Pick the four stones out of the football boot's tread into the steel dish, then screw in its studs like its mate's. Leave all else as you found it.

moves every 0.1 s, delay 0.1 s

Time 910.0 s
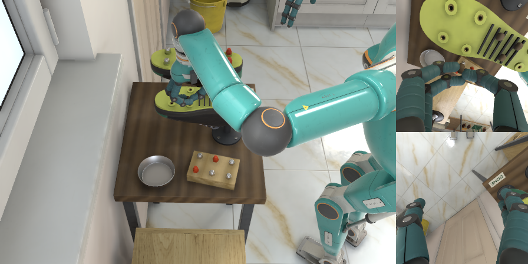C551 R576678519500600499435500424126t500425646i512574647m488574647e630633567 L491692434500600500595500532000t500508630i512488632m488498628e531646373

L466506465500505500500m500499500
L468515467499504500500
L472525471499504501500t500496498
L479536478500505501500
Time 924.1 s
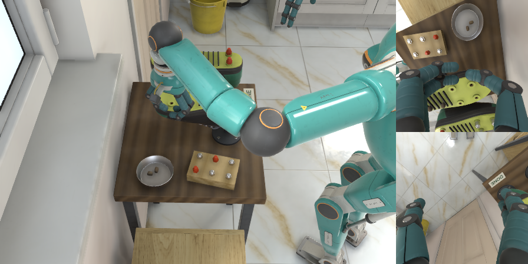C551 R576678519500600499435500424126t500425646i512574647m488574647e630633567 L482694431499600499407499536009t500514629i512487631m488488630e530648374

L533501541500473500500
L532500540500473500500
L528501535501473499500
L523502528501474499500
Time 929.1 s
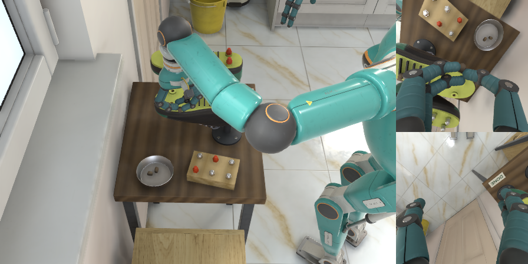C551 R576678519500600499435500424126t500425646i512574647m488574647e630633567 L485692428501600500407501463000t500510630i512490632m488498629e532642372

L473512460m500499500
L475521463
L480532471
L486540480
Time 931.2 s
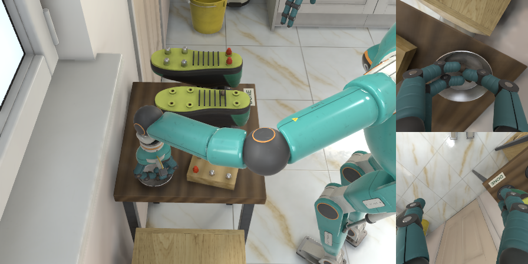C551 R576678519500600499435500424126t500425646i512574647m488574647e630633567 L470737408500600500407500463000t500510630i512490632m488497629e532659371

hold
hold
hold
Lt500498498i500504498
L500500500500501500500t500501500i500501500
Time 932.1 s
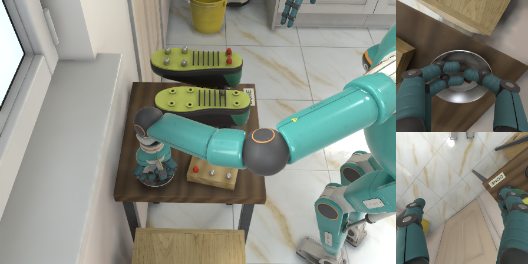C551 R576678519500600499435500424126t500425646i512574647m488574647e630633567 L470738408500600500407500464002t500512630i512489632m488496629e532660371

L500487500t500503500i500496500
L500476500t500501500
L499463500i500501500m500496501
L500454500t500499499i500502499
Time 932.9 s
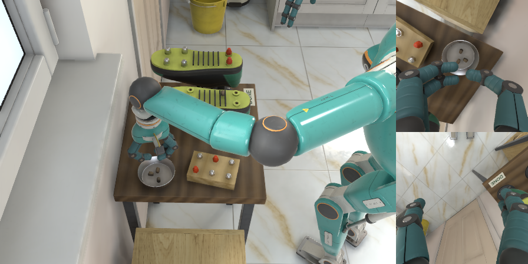C551 R576678519500600499435500424126t500425646i512574647m488574647e630633567 L470712408500600500406500466010t500514630i512486631m488488630e533647369

L519463521
L527473530
L532485535
L534494538
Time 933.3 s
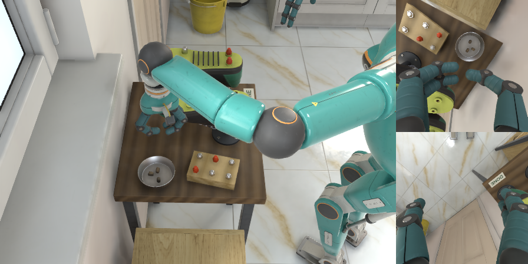C551 R576678519500600499435500424126t500425646i512574647m488574647e630633567 L478695416499600500406499465010t500514630i512487631m488487631e535640368

L534499539
L534500539
L534500538501499500500
L535500538
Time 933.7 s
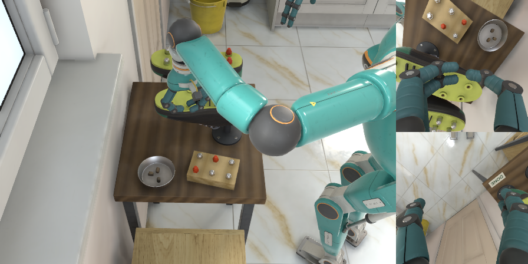C551 R576678519500600499435500424126t500425646i512574647m488574647e630633567 L493694433499600500406499465010t500514629i512487631m488487631e533642370

L534500538500499499500
L532501536
L528501531
L523502525
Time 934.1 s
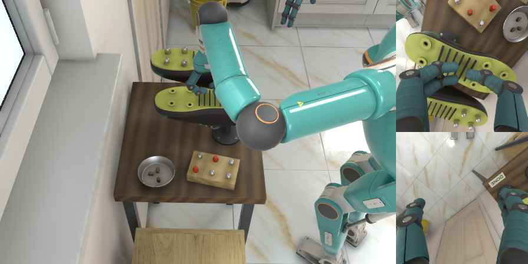C551 R576678519500600499435500424126t500425646i512574647m488574647e630633567 L507694449500600500407499464010t500514629i512487631m488487631e528648378

L515506516
L508509508
L503507503
hold
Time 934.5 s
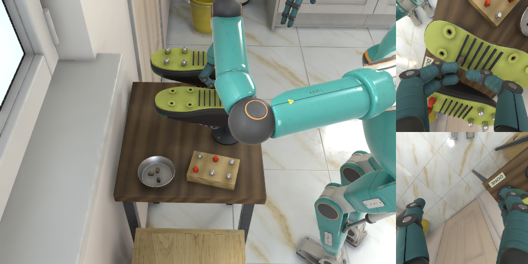C551 R576678519500600499435500424126t500425646i512574647m488574647e630633567 L515696456500600500407500463010t500514629i512487631m488487631e525652384

hold
hold
L500506499
L501512498
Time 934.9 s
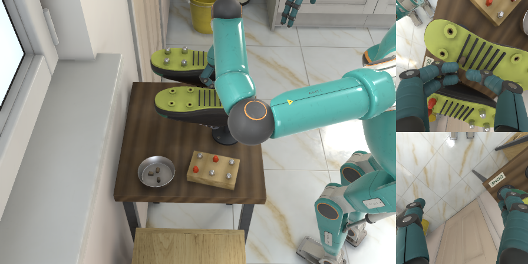C551 R576678519500600499435500424126t500425646i512574647m488574647e630633567 L515697457500600500407500464010t500514629i512487631m488487631e525652384

L501513497
L501510498
L500507499
L500505500
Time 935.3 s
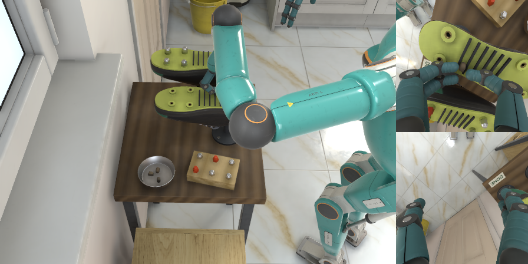C551 R576678519500600499435500424126t500425646i512574647m488574647e630633567 L515702456500600500407500464010t500514629i512487631m488487631e526654383

L500503500
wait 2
Lt500495500i500505500m500505500
hold
Li500505500m500505500
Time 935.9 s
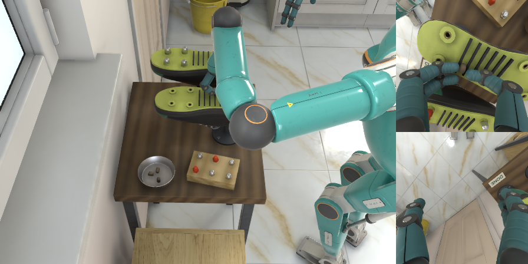C551 R576678519500600499435500424126t500425646i512574647m488574647e630633567 L515703456500600500407500464009t500514629i512487630m488487631e526654383

Lt500501500i500499500m500505500
Lt500498499i500502499m500501499
Lt500494496i500506497m500504497
Lt500489493i500510495m500507495
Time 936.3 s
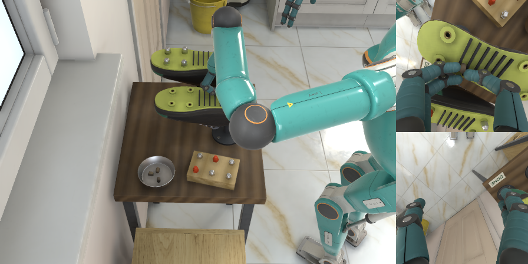C551 R576678519500600499435500424126t500425646i512574647m488574647e630633567 L515703456500600500407500464002t500511629i512490630m488494631e526654383

Li500511494m500507495
Lt500488492i500512494m500505497
Li500513494m500503499
L500500500t500488492
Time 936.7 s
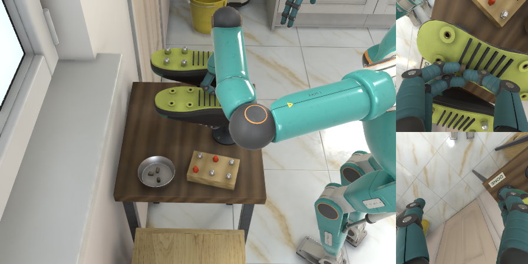C551 R576678519500600499435500424126t500425646i512574647m488574647e630633567 L515703456500600500407500464000t500510629i512489631m488500626e526654383

L500499500m500503499
L500497500
L500495500t500487492i500514493
L501494500
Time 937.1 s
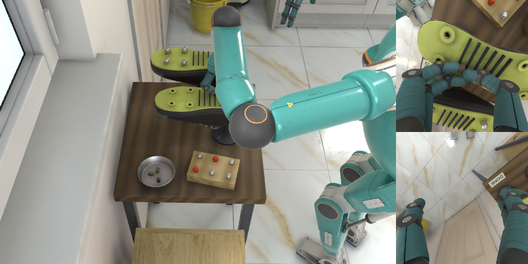C551 R576678519500600499435500424126t500425646i512574647m488574647e630633567 L515702456500600500407500464000t500510629i512489631m488500627e526654383

L500492500i500515492m500504498
L500492500
Li500517491
hold
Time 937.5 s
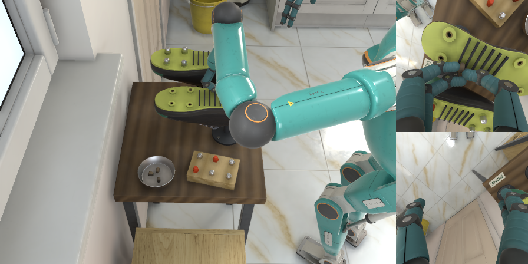C551 R576678519500600499435500424126t500425646i512574647m488574647e630633567 L515699456500600500407500464000t500509630i512489632m488500627e526653383

hold
L497488497500502500500t500489493i500514492m500502499
L492478492500505500500t500491494i500513493m500501499
L480481481500508500500t500492495i500512494m500501500
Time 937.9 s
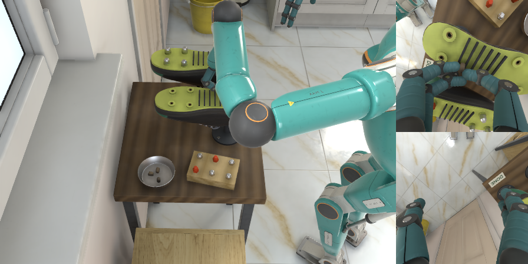C551 R576678519500600499435500424126t500425646i512574647m488574647e630633567 L515697455500600500406500465000t500509630i512489632m488500628e526652383

L468492469500511500500t500493495i500511494m500499500
L462498462500512500500t500494496
L462500462500511500500i500510495m500499500
L462500462500511500500
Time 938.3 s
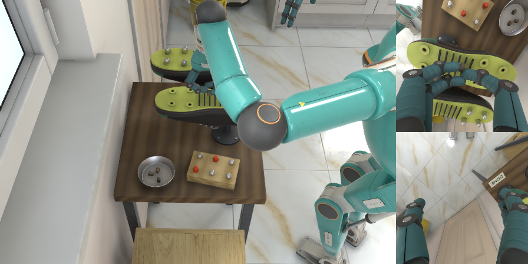C551 R576678519500600499435500424126t500425646i512574647m488574647e630633567 L503692444500600500402500479000t500509631i512489632m488499628e530646375

L462500462500512500500t500495496i500509495
L462501462500512501500
L461502462500512501500
L462507462499512501500t500495497m500499501
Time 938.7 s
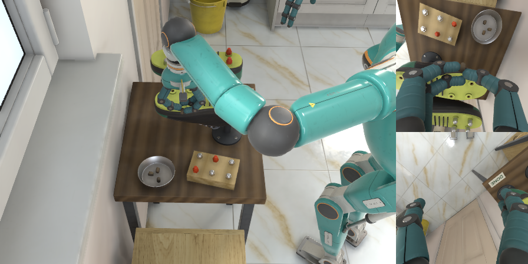C551 R576678519500600499435500424126t500425646i512574647m488574647e630633567 L488692429501600500400501493000t500510631i512489632m488499628e533642370

L464514464499512500500
L470527470500512500500
L477538476500512501500
L486547486499512501500
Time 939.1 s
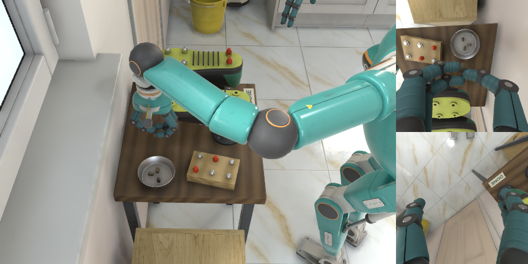C551 R576678519500600499435500424126t500425646i512574647m488574647e630633567 L473696414501600500401501511000t500510631i512490632m488498629e532645370

L493551493499511501500
L498548498500511501500
L500541500500511500500
L501532500500510500500
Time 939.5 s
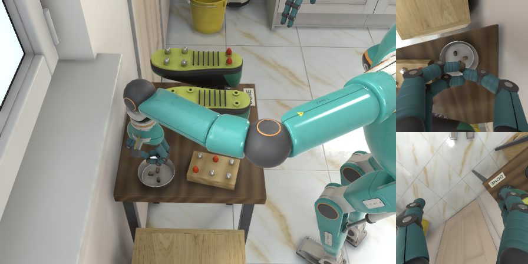C551 R576678519500600499435500424126t500425646i512574647m488574647e630633567 L467716408500600500404500527000t500510631i512490632m488498629e532654371

L500523500500507500500
L500512500
L500504501500501501500
hold
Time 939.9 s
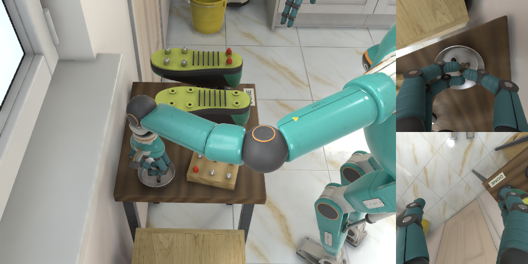C551 R576678519500600499435500424126t500425646i512574647m488574647e630633567 L467729408500600500408500539000t500510631i512490632m488498629e531659372

hold
L501508499
L501517499
L501520499
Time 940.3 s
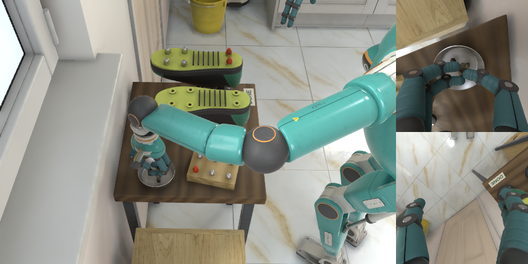C551 R576678519500600499435500424126t500425646i512574647m488574647e630633567 L467730408499600500408499540000t500510631i512490632m488498629e531659372

L500516500
L501511500
L501507500
L500503500
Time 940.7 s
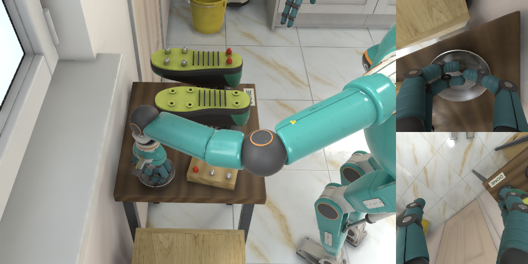C551 R576678519500600499435500424126t500425646i512574647m488574647e630633567 L467737408500600500408500540000t500510631i512490632m488498629e531662373

hold
hold
Lt500497498i500504498
L500500500500501500500t500500501i500501500
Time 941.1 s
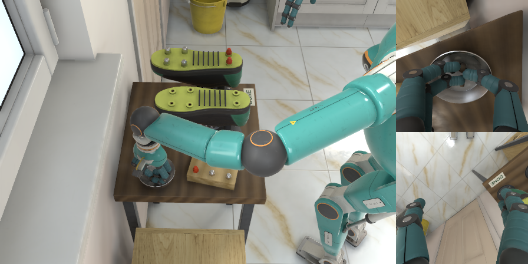C551 R576678519500600499435500424126t500425646i512574647m488574647e630633567 L467738408499600500408500540000t500510631i512490632m488498629e531663373

L500500500500502500500t500502500i500498500m500498500
Lt500503500i500497500m500497500
L500500500500501499500t500505500i500495500m500495500
L500498500500502499500t500505500i500495500m500492501
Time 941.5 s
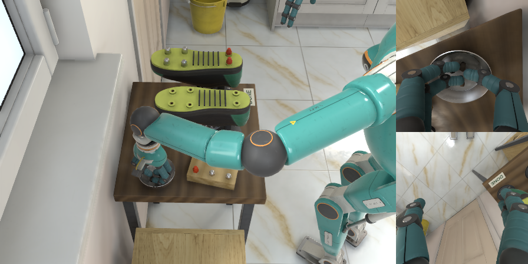C551 R576678519500600499435500424126t500425646i512574647m488574647e630633567 L467738408500600500409500542002t500512631i512488632m488496629e531663373

L500488500500502500500t500503499i500496499m500493501
L501477500500503501500t500502499m500495501
L510469502500504500500t500499499i500502499m500497501
L522470504500506500500
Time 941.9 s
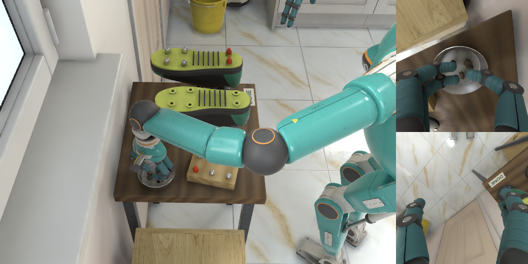C551 R576678519500600499435500424126t500425646i512574647m488574647e630633567 L468731408499600500411500545012t500515630i512484631m488489630e532660372

L535480506500506500500
L546493507500506499500i500502500
L550499509501506499500
L551500509501506499500
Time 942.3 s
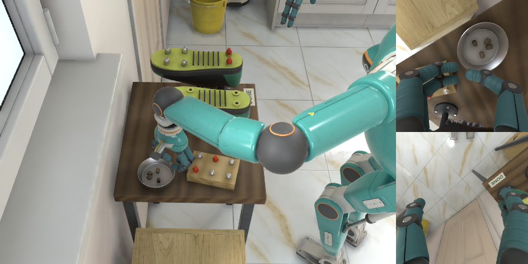C551 R576678519500600499435500424126t500425646i512574647m488574647e630633567 L482724410499600499415500552010t500514629i512487631m488488630e537647364

L551500509500506499500
L551500509500506499500
L549500509501506499500
L547500508501506499500
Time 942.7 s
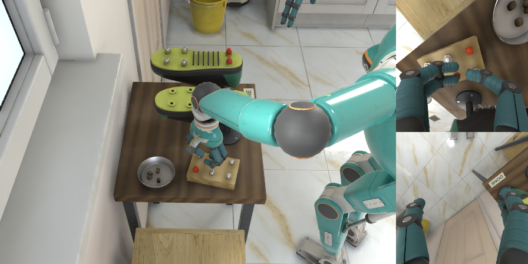C551 R576678519500600499435500424126t500425646i512574647m488574647e630633567 L506724415499600500420500561009t500514629i512487631m488488630e542631361

L541501508500506500500
L533504506500506500500
L520508504501505499500
L509510502501503499500
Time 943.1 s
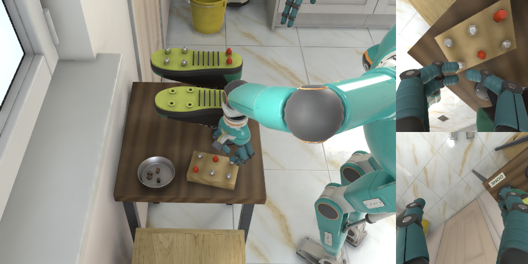C551 R576678519500600499435500424126t500425646i512574647m488574647e630633567 L522726418499600500426500567009t500514629i512487631m488488630e545622363

L503508501
L501503500500501500500
hold
hold
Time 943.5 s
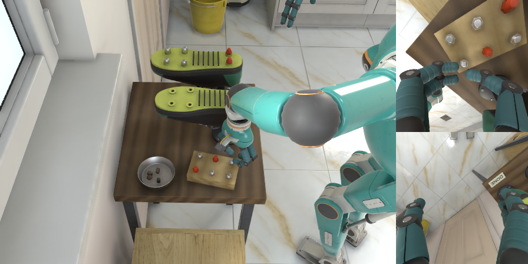C551 R576678519500600499435500424126t500425646i512574647m488574647e630633567 L524728418500600500428499569009t500514629i512487631m488488630e545624362

L497506500t500502500i500498500m500497500
L496512499500499500500
L496513499m500498500
L497510499
